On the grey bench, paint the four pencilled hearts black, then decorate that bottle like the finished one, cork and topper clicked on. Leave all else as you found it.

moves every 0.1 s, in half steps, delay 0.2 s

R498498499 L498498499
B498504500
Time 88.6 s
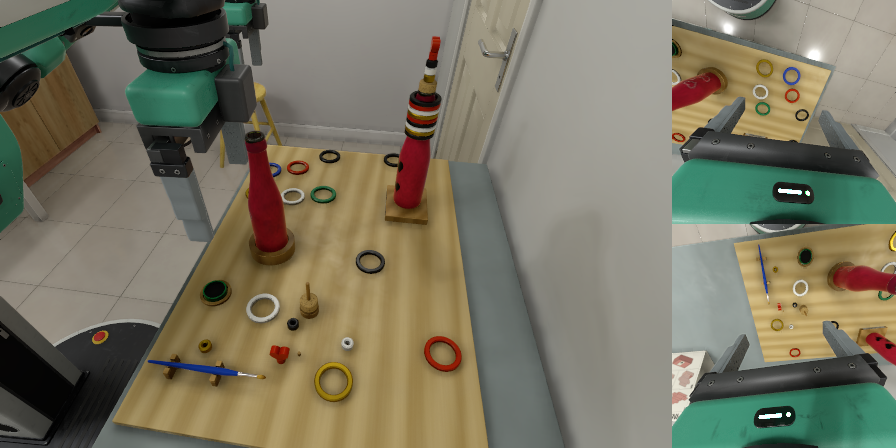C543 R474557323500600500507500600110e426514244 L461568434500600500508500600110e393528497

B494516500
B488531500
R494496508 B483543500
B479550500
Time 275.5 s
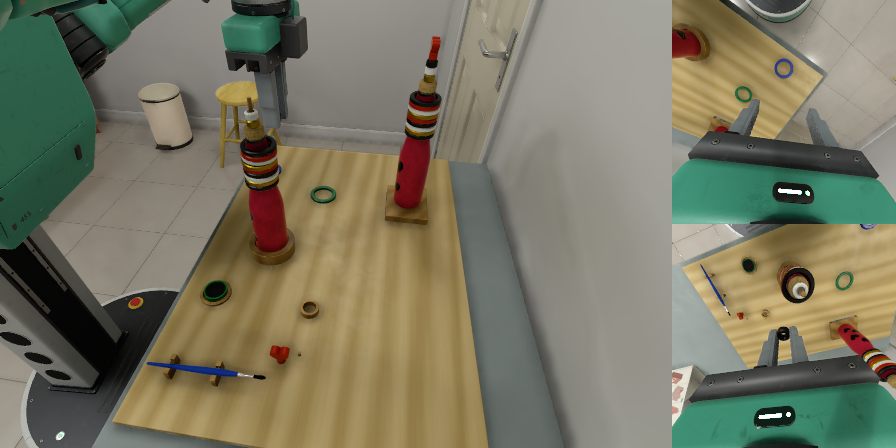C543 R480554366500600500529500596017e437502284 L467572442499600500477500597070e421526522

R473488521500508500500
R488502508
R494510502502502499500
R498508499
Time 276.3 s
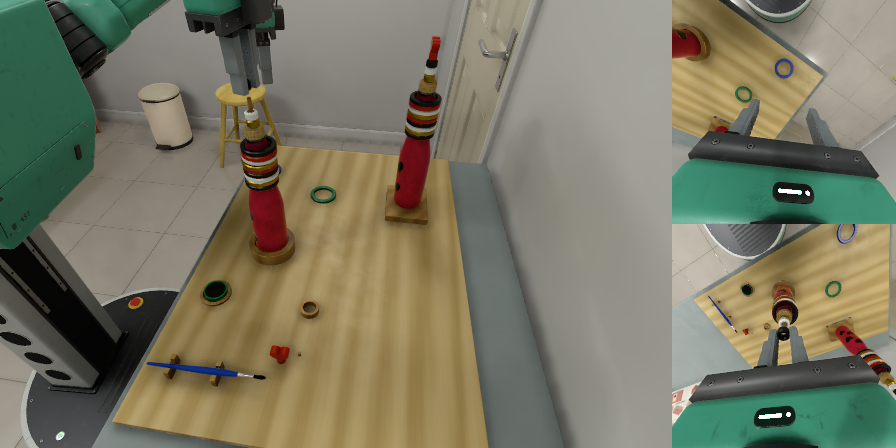C543 R472551373501600500539499592017e436499287 L467572442499600500477500597070e421526522

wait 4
R497500497
hold
hold
R497498497
hold
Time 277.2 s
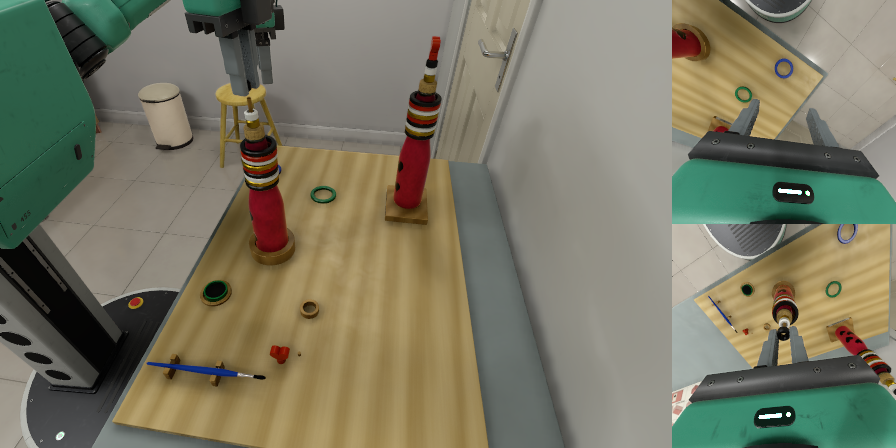C543 R472551373501600500539500592017e436499287 L467572442499600500477500597070e421526522

hold
R501502498
R504506499
R504510499
R499514498
R497520497
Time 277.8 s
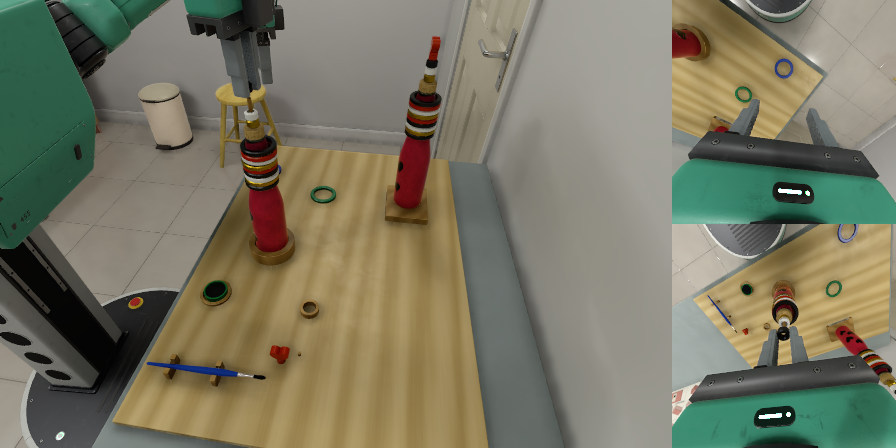C543 R473552373501600500539499592017e436499287 L467572442499600500477500597070e421526522

R497522497
R498520499500500500500
R498518499
hold
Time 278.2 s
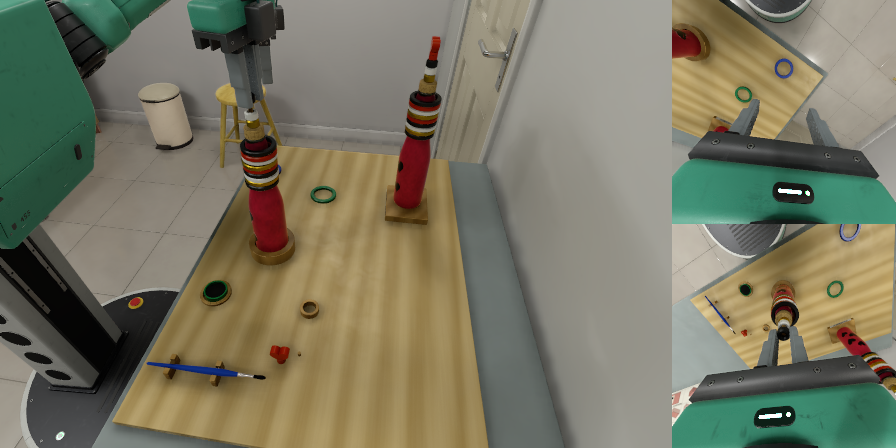C543 R473557373501600500539499592017e438501287 L467572442499600500477500597070e421526522

R497502497500500500518
hold
hold
hold
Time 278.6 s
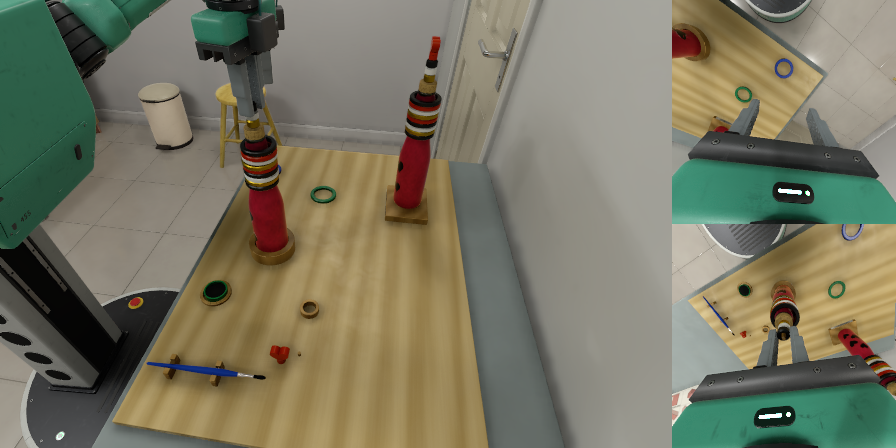C543 R473559373500600500538500592035e438502287 L467572442499600500477500597070e421526522

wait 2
R498496499
R498480499e495492506
R499464496500502500500e491486505
R499460490500506500500e489486499
R502468479500512500500e489490491
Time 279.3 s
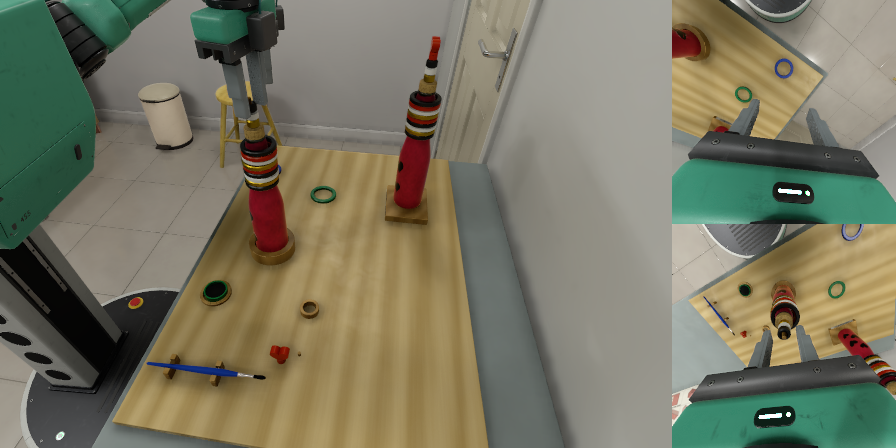C543 R473556373500600500539500592035e437500287 L467572442499600500477500597070e421526522

R506488463500520500500e489498476
R510510449500524500503e489506464
R512532436502528499500e488514453
R514548429502534499500
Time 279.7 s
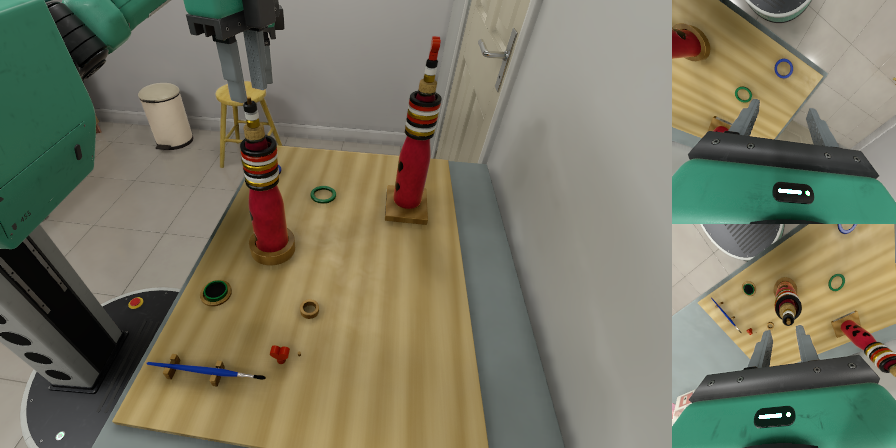C543 R474552368500600500549500587035e434499282 L467572442499600500477500597070e421526522

R514560427500536500500
R513564431500536500500
R513568433500538500500
R512568434500536500503e490526459
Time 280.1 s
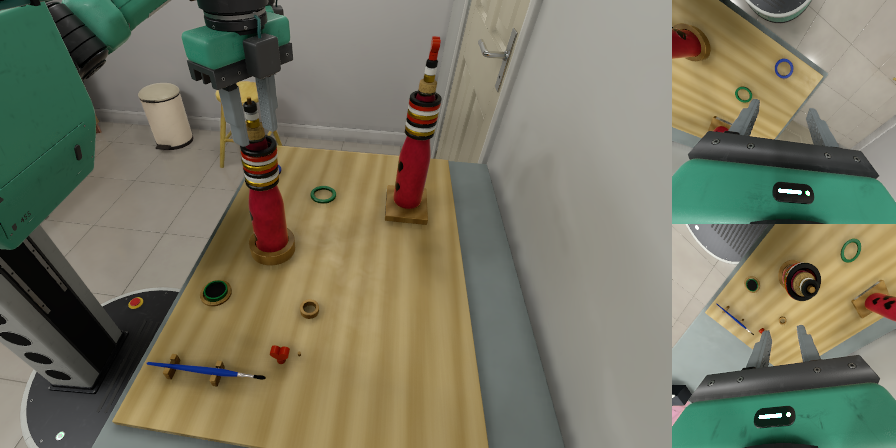C543 R477563353500600500568500573038e431504271 L467572442499600500477500597070e421526522

R510568436500536500500e491524463
R509570441500536500500e494528464
R509574441499536498500e494530466
R509574441499536498500e495532468
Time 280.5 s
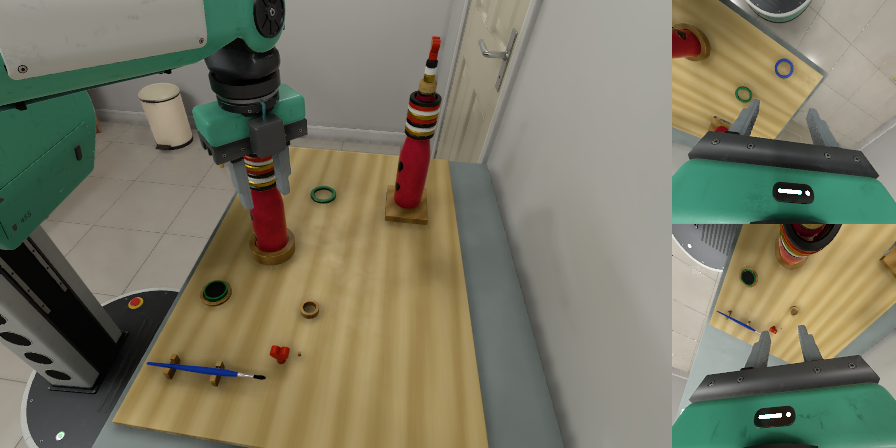C543 R480578340500600500586500552041e429510262 L467571442499600500477500597070e421526522

R509574445500536500500e496532472
R507576448500536500503e499534475
R506578450500538500500e499534477
R503580453500536500503e501534481
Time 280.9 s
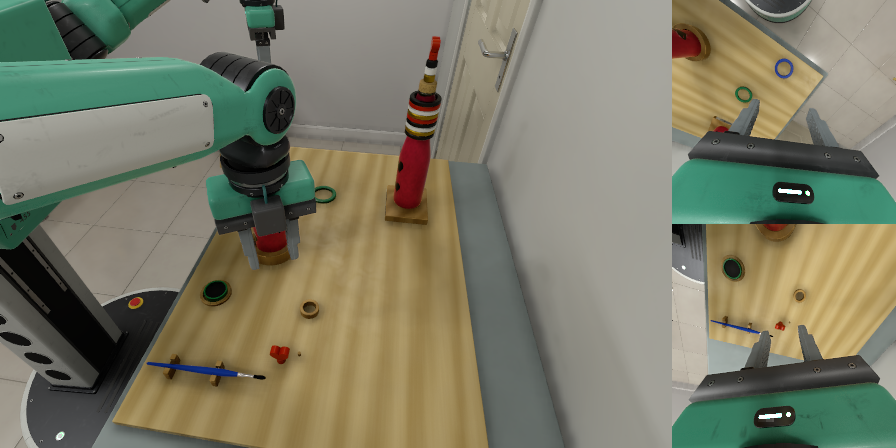C543 R482593329500600500595500530041e428515257 L467572442499600500477500597070e421526522

R500582458500536500500e504534484
R498578465500534500500
R497562476499526498500e506542486
R497546484499518498500e503546482
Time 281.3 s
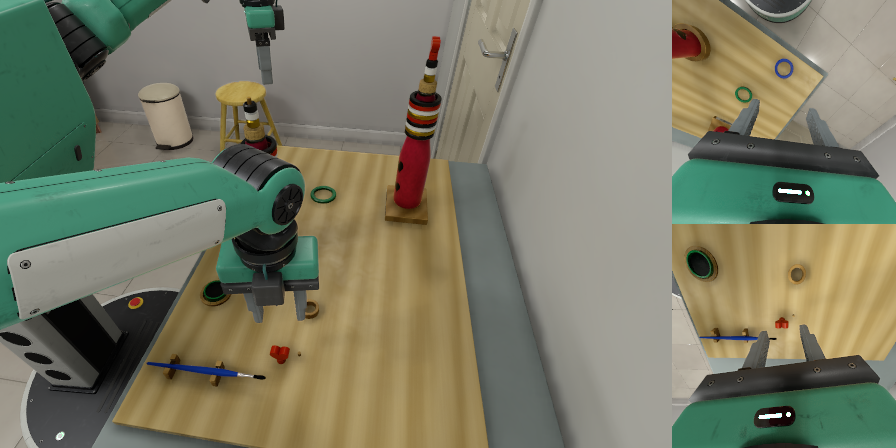C543 R483612319500600500600500500046e428523252 L467571442499600500477500597070e421526522

R497522490500510500500e503532489
hold
R498498501
hold
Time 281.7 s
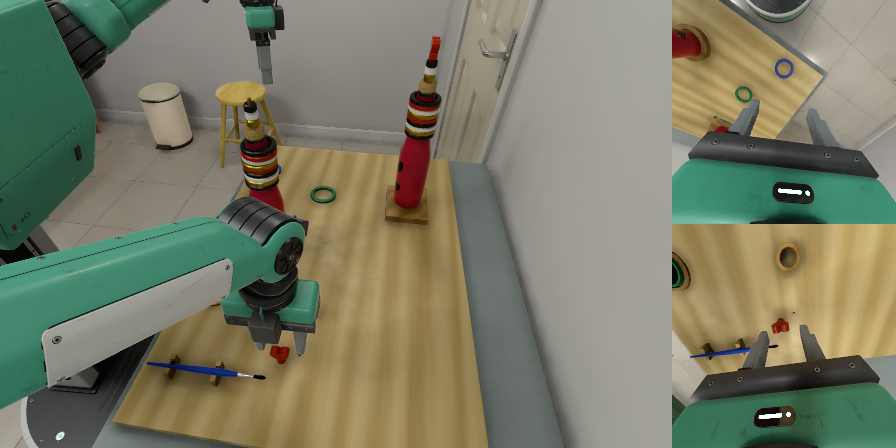C543 R483621315500600500599500488046e428530249 L467571442499600500477500597070e421526522

hold
hold
R492508500500498500500
R486520502500496500500
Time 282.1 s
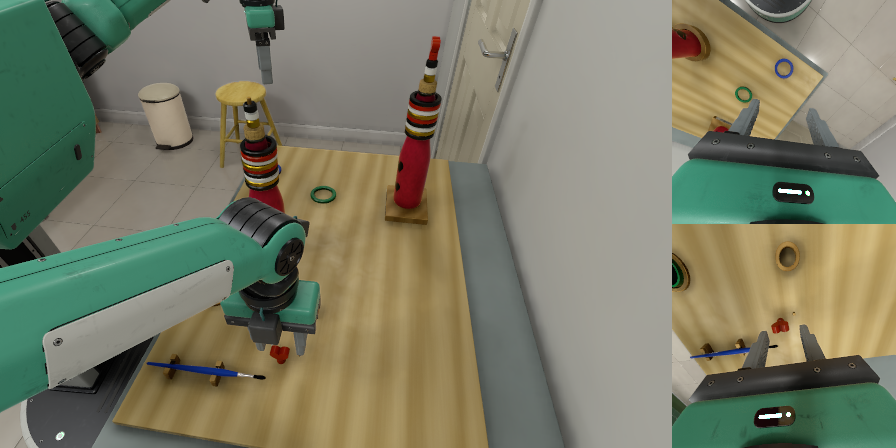C543 R483621316500600500599500488046e428530249 L467572442499600500477500597070e421526522

R490532501
R496536499
R498530501
R498518501
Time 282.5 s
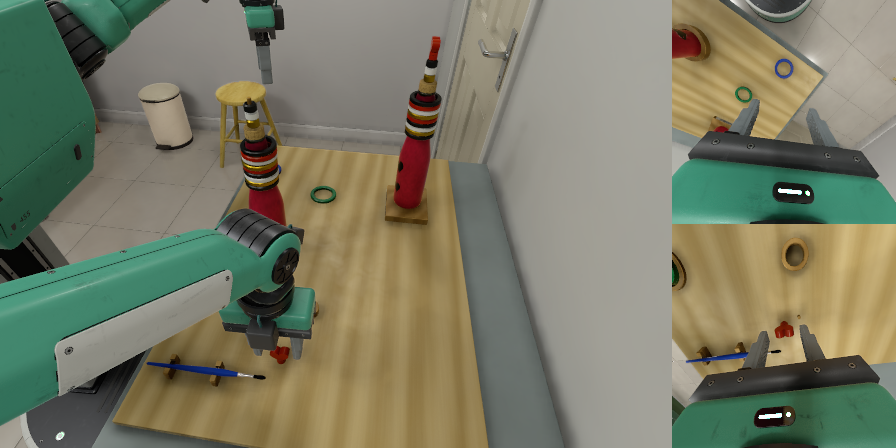C543 R481627316500600500600500490046e429533249 L467572442499600500477500597070e421526522

R498508499
hold
hold
R500498500500500500460
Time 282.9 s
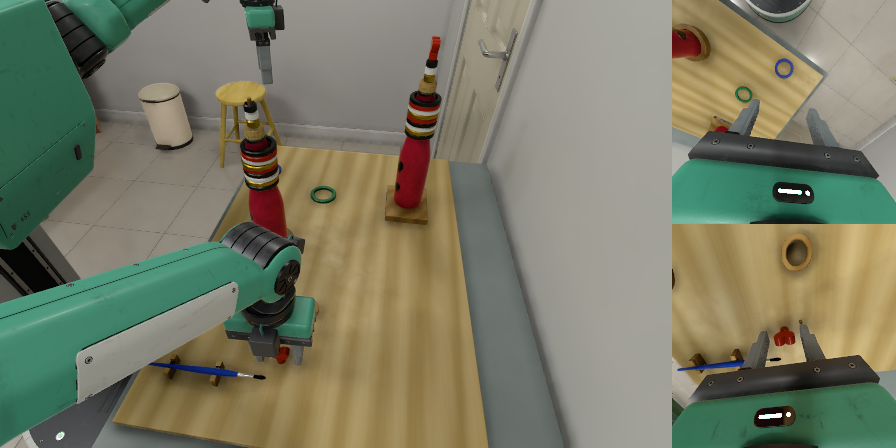C543 R481630316500600500600500490046e430534250 L467572442499600500477500597070e421526522

R500498500500500500460
R498498501499500498460
hold
hold
R499498498502500499463
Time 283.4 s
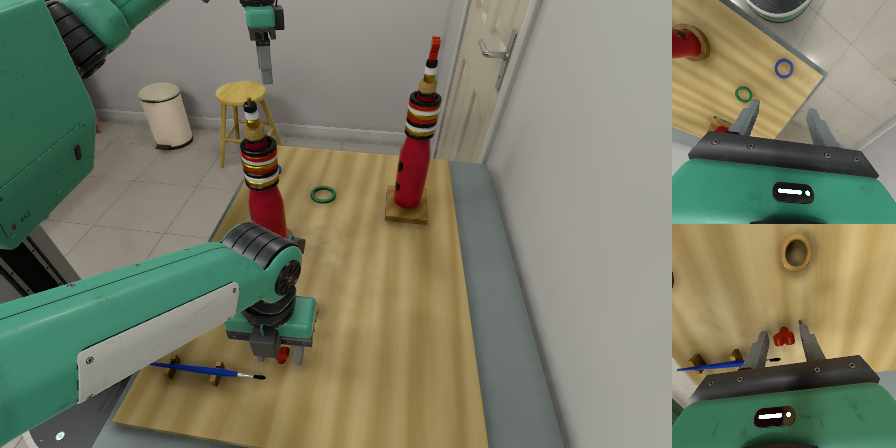C543 R481630316501600500600499490046e430534250 L467572442499600500477500597070e421526522

hold
hold
hold
hold
